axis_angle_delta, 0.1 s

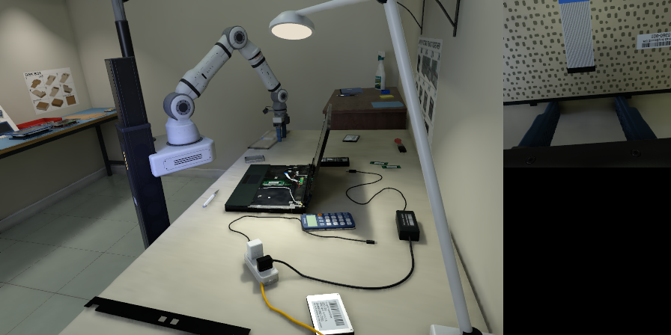R 596 -5 14, 0 0 -100, 83 56 0, 66. Base. Camera -404 -1427 505, 46 82 -35, 85 -52 -9

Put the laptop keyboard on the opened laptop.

position: -0.7 1.7 0.0; rotation: 0.09 -0.02 1.00 3.2
base: 0.0 0.0 0.0
